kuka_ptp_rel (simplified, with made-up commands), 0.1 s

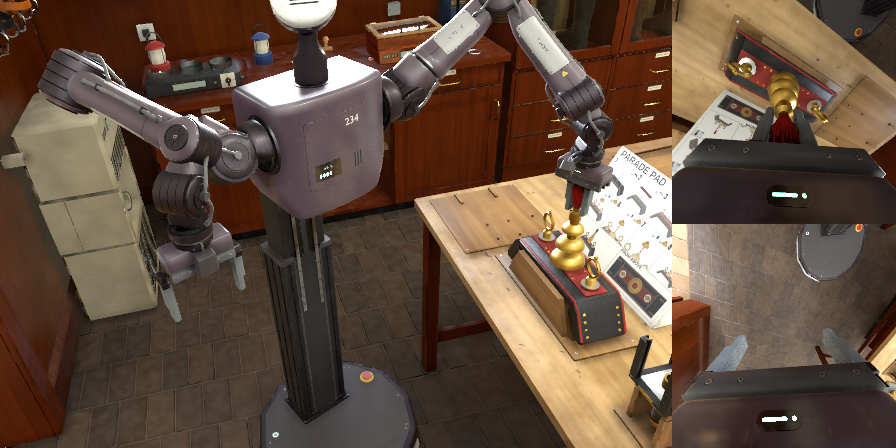R joints 28 136 -15 134 -73 41 122, 284 -393 408, 0 0 -100, 0 100 0, 110. L joints -20 135 -11 106 -43 30 -144, 413 470 271, 0 0 -100, -100 -4 0, 28. Torso joints 836. Base. Camera 1049 -622 1061, -69 45 -57, 59 81 -7

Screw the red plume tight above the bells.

L: PTP_REL {A1 0.00, A2 0.54, A3 -0.43, A4 0.11, A5 0.77, A6 0.28, A7 -2.98}
L: GRIP(41.2)
